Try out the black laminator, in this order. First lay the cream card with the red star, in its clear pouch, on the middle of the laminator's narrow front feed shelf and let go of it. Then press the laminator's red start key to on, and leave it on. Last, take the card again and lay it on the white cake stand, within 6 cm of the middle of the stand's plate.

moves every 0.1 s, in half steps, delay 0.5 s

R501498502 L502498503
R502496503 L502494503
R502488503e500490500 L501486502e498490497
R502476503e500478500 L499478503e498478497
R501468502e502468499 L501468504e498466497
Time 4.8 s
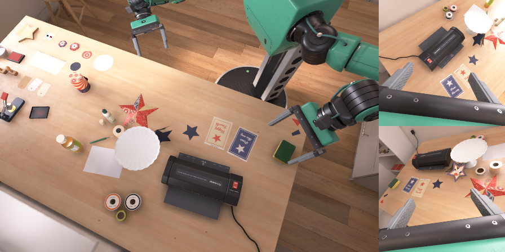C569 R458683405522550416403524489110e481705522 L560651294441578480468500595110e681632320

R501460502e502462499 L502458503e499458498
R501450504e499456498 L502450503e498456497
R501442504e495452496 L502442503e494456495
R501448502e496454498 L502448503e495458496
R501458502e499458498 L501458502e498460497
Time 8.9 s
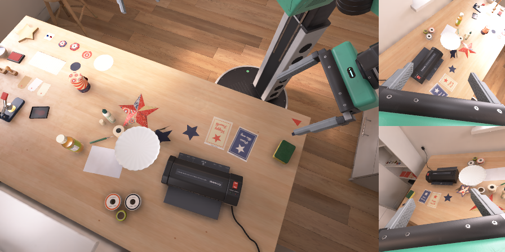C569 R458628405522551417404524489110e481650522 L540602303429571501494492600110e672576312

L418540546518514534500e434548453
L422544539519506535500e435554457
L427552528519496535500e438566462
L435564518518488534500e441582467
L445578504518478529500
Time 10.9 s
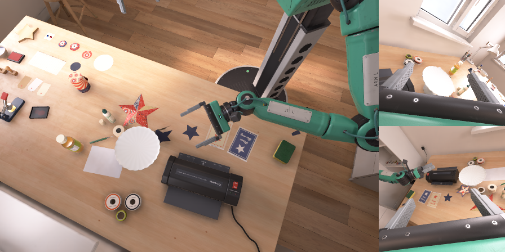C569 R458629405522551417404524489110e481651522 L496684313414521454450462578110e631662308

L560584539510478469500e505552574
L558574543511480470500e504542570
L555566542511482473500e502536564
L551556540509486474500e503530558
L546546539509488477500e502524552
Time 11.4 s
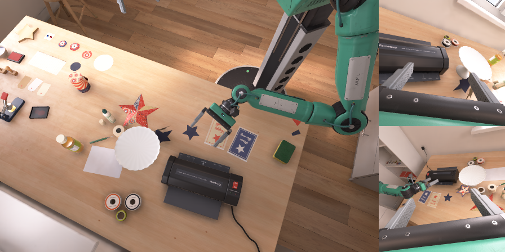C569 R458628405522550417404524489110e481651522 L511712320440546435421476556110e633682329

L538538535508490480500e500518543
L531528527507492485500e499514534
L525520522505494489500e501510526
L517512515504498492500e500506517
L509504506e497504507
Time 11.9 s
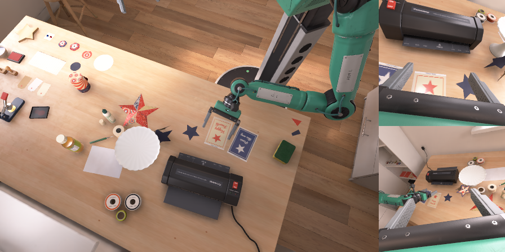C569 R458628405522550417404524489110e481651522 L526731332466566433409494541110e636691346

Le496502501
hold
hold
hold
hold
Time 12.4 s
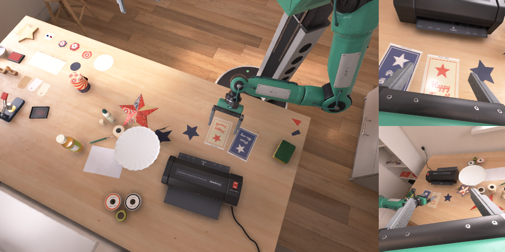C569 R458628406522550417404524489110e481651522 L531735336473571435408500538110e637693352

L503498501
L503496501
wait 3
L498506497500498500493
L493516490502498499480
L488526482505500497500
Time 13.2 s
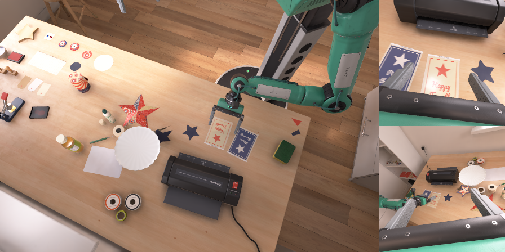C569 R458628405522550417404524489110e481651522 L531735336473571435408500538110e637693352

L486532476506500498484
L482536471506500498500
L482538471508500497492
L485538474508500497500
L489536481
L495530489
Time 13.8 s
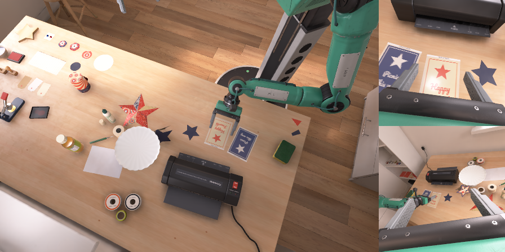C569 R458628406522550417404524489110e481651522 L528740332475573437407500537074e634693351

L498520497
L500508500
L501504502
L501504502503500501500
hold
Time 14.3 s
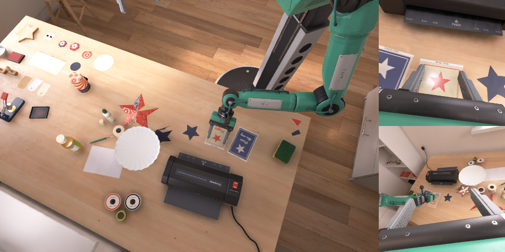C569 R458628405522550417404524489110e481651522 L524751325476576440407500537066e629694349

hold
L502504503
L506506513
L514508527
L522508546
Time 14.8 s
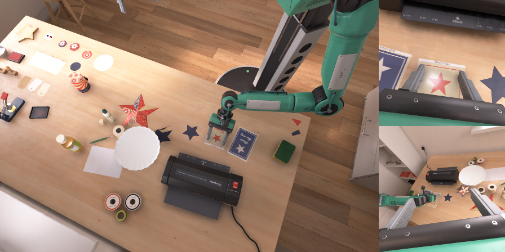C569 R458628406522550416404524489110e481651522 L524751325477576440407501537066e628694349

L529510560503500501500
L532510568503502501500
L533510570
L534510571
L534510571504500499500
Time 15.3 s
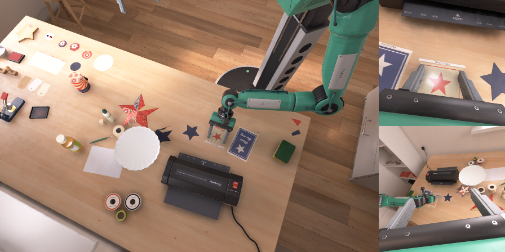C569 R458628405522550417404524489110e481651522 L526751330476576439407501537066e630694351

L533510570504502499500
L536510570
L536508570
L534508571506500498500
L534508571504502499500
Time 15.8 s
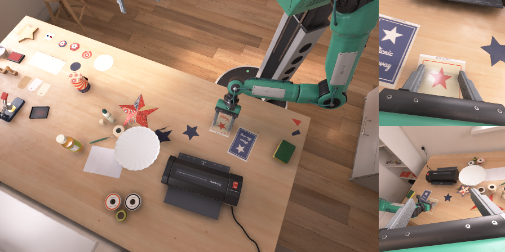C569 R458628406522550416404524489110e481651522 L534751347475575439408501539066e637695359

L536510570
L536510570
L533510570504500499500
L533510567505502497500
L531508559
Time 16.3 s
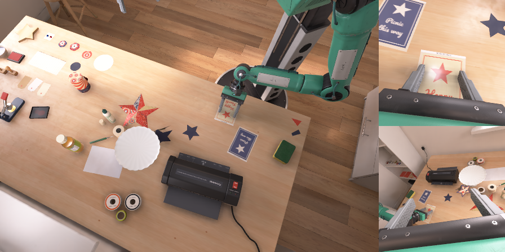C569 R458628406522550416404524489110e481651522 L543752366474575440409501541066e643695367

L525508548
L518508534
L512508518
L508508509
hold
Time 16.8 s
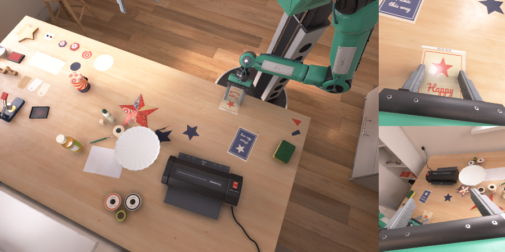C569 R458628406522550416404524489110e481651522 L550752383473575440409501542066e647695376

hold
L505494504
L507482507502500499516
L512478521493498505500
L517484539486496507524
L521492551482496510500
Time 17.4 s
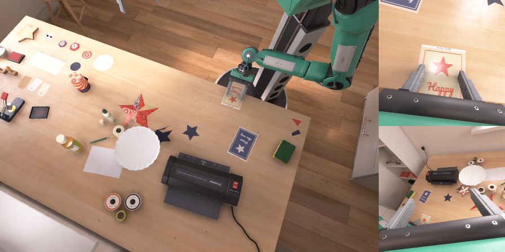C569 R458628406522550416404524489110e481651522 L551752386474576440409501542066e648695378

L522498553481496511510
L518500544484496508500
L511498531487496506500
L506498515
L505500504
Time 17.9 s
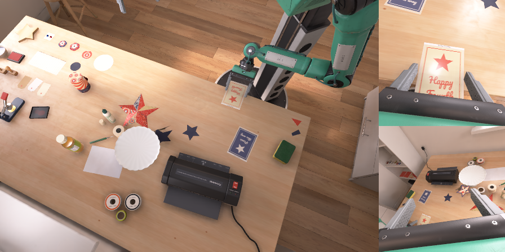C569 R458628406522550417404524489110e481651522 L554748392472571435409501541101e650694384

hold
L502500499
hold
hold
L502500499
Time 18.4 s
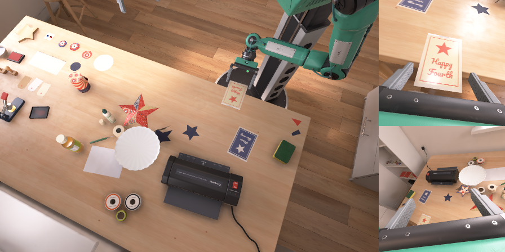C569 R458628406522550416404524489110e481651522 L557748401470561427408500538110e649694390

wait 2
L499512496
L498524494
L499526496
L502524499
L502516499
hold
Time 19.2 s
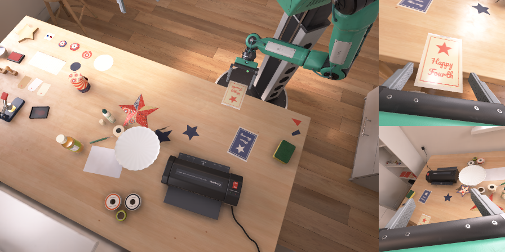C569 R458628406522550416404524489110e481651522 L557748400470562427408500538110e649695390

hold
L503498501500500500486
hold
hold
hold
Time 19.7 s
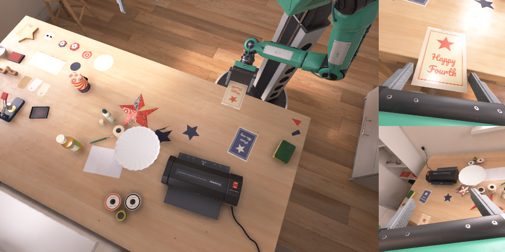C569 R458628406522550416404524489110e481651522 L557754399470562427408500538110e647695390

L502500499500500500496
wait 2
L499480496
L498460489
L491450477
L483448461
L468464439500498500500
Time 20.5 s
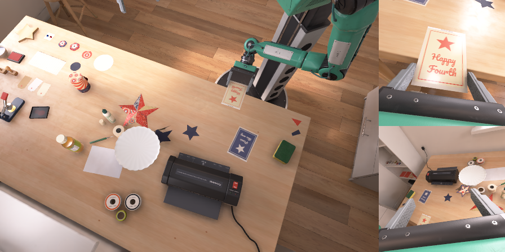C569 R458628406522550416404524489110e481651522 L557754399470561427408500538099e647695390

L458484424
L454494415500498500500
L453494413501498502500
L453494413501496502500
L453494413
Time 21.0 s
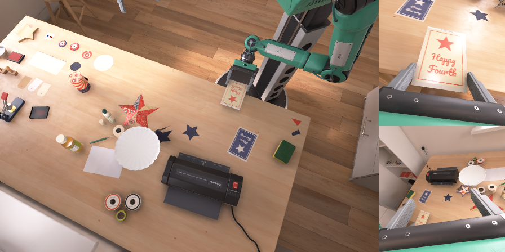C569 R458628406522550416404524489110e481651522 L552743391471562427407500538099e648695385

L451494415502498499500
L451496415502498499500
L452496416500496500500
L454494415
L456496414502498499500
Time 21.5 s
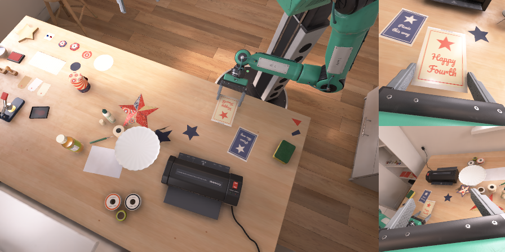C569 R458628406522550416404524489110e481651522 L537742365473563427406500535099e640697374

L459500414
L464506416503500501500
L471510423503500501500
L480508439503500501500
L489506459503500501500
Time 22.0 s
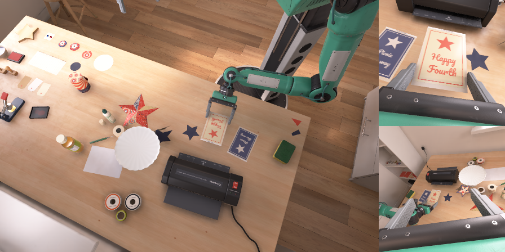C569 R458628406522550416404524489110e481651522 L525741344475563427405501532099e629698364

L495502479
hold
hold
hold
hold
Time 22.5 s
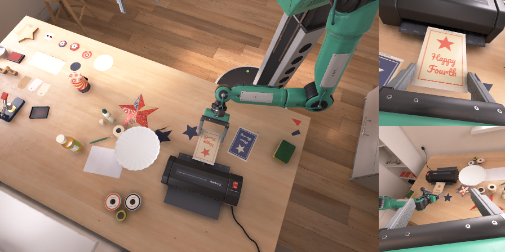C569 R458628405522550417404524489110e481651522 L517744325476565428405500532099e622697355

hold
hold
L502498503
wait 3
L501500497
L501502494502500499500
L502504492
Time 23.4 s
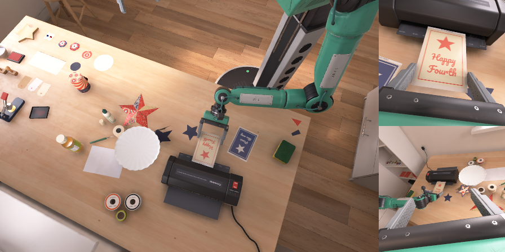C569 R458628405522550417404524489110e481651522 L517744325476566428405500532099e622697355

L503504491502498499500
L503504491
L500504490
L500504490502500499500
L499502491
L499500491
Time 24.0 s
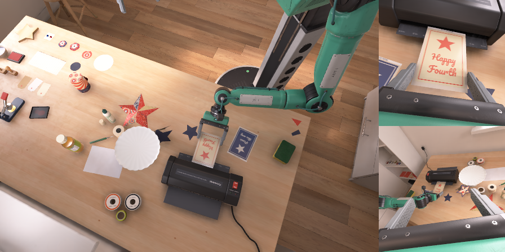C569 R458628405522550417404524489110e481651522 L517745323476566429405500532099e622696354

L498500489
L498500489
L499498491
L499498491
L498498489
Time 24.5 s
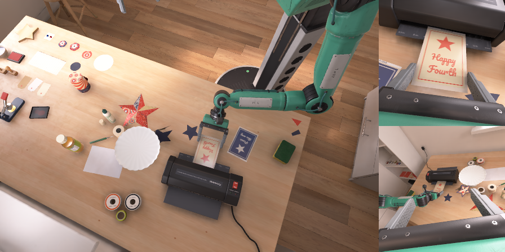C569 R458628405522550417404524489110e481651522 L517746321478567430405500531099e621696353

L498498489
L498500489
L499500488
L499498488
L498498489
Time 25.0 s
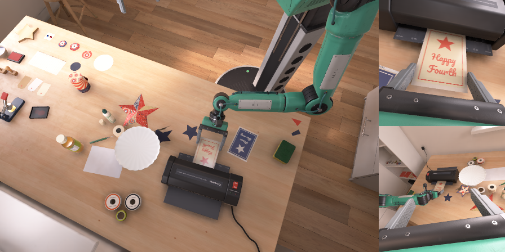C569 R458628405522550417404524489110e481651522 L516746318477567430405500531099e620696351

L498498489
L498498489
L499498491
L499498491
L499498491
